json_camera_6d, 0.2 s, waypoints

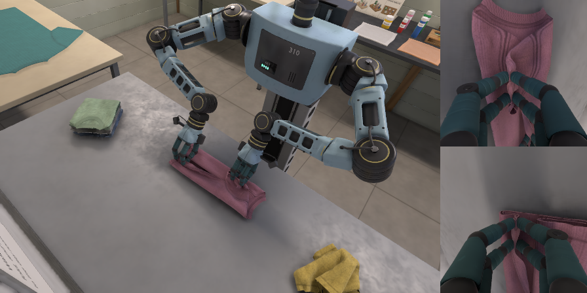R -140 43 973, -40 84 36, 50 -13 85, 0, tips 18 -4 131, 19 11 131, -19 10 131, -19 -5 132. L 62 111 921, -39 84 37, -51 14 -85, 0, tips 18 2 130, 19 -13 130, -19 -11 131, -19 4 132. Base. Camera 787, 9 -67 -74
{"right": {"position": [-0.140, 0.043, 0.973], "rotation": [-0.768, -0.520, 0.374, 0.503, -0.129, 0.855], "gripper": 0.000, "thumb": [0.018, -0.004, 0.131], "index": [0.019, 0.011, 0.131], "middle": [-0.019, 0.010, 0.131], "ring": [-0.019, -0.005, 0.132]}, "left": {"position": [0.062, 0.111, 0.921], "rotation": [0.766, 0.520, -0.378, -0.511, 0.136, -0.848], "gripper": 0.000, "thumb": [0.018, 0.002, 0.130], "index": [0.019, -0.013, 0.130], "middle": [-0.019, -0.011, 0.131], "ring": [-0.019, 0.004, 0.132]}, "base": [0.000, 0.000, 0.000]}

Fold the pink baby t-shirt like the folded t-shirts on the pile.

{"right": {"position": [-0.142, 0.045, 0.972], "rotation": [-0.768, -0.520, 0.374, 0.503, -0.128, 0.855], "gripper": 0.000, "thumb": [0.018, 0.034, 0.096], "index": [0.019, -0.040, 0.075], "middle": [-0.019, -0.041, 0.075], "ring": [-0.019, 0.044, 0.071]}, "left": {"position": [0.059, 0.115, 0.919], "rotation": [0.767, 0.515, -0.383, -0.510, 0.127, -0.851], "gripper": 0.000, "thumb": [0.019, -0.034, 0.097], "index": [0.019, 0.038, 0.078], "middle": [-0.019, 0.041, 0.074], "ring": [-0.019, -0.044, 0.070]}, "base": [0.000, 0.000, 0.000]}
